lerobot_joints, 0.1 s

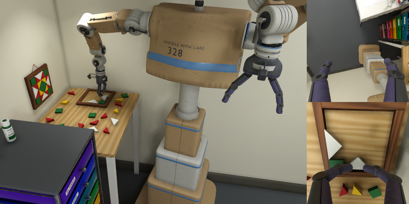R joints -26 84 -95 86 31 -1 -101, -107 -591 41, 0 0 -100, -98 -19 0, 22, tips 0 -20 130, 0 19 131. L joints 137 22 -123 85 -84 44 -127, 409 257 480, 0 0 -100, 0 -100 0, 126, tips 0 75 146, 0 -74 147. Torso joints 655. Base. Camera 1058 190 840, -80 -29 -53, -36 93 3
{"right_j1.pos": -25.8, "right_j2.pos": 84.3, "right_j3.pos": -95.0, "right_j4.pos": 85.5, "right_j5.pos": 30.9, "right_j6.pos": -1.4, "right_j7.pos": -101.4, "right_grip.pos": 18, "right_thumb_x.pos": 0.0, "right_thumb_y.pos": -19.7, "right_thumb_z.pos": 130.2, "right_index_x.pos": 0.0, "right_index_y.pos": 19.2, "right_index_z.pos": 130.7, "left_j1.pos": 137.2, "left_j2.pos": 21.7, "left_j3.pos": -122.5, "left_j4.pos": 85.1, "left_j5.pos": -83.8, "left_j6.pos": 43.7, "left_j7.pos": -127.1, "left_grip.pos": 100, "left_thumb_x.pos": 0.0, "left_thumb_y.pos": 74.6, "left_thumb_z.pos": 146.0, "left_index_x.pos": 0.0, "left_index_y.pos": -74.0, "left_index_z.pos": 146.6, "t1.pos": 655.0, "forward.pos": 0.0, "left.pos": 0.0, "turn_left.pos": 0.0}

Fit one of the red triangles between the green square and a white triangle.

{"right_j1.pos": -25.5, "right_j2.pos": 83.3, "right_j3.pos": -94.7, "right_j4.pos": 83.4, "right_j5.pos": 30.4, "right_j6.pos": -0.7, "right_j7.pos": -100.6, "right_grip.pos": 18, "right_thumb_x.pos": 0.0, "right_thumb_y.pos": -19.6, "right_thumb_z.pos": 130.2, "right_index_x.pos": 0.0, "right_index_y.pos": 20.1, "right_index_z.pos": 130.7, "left_j1.pos": 137.2, "left_j2.pos": 21.7, "left_j3.pos": -122.6, "left_j4.pos": 85.1, "left_j5.pos": -83.8, "left_j6.pos": 43.7, "left_j7.pos": -127.1, "left_grip.pos": 100, "left_thumb_x.pos": 0.0, "left_thumb_y.pos": 74.6, "left_thumb_z.pos": 146.0, "left_index_x.pos": 0.0, "left_index_y.pos": -74.0, "left_index_z.pos": 146.6, "t1.pos": 655.0, "forward.pos": 0.0, "left.pos": 0.0, "turn_left.pos": 0.0}
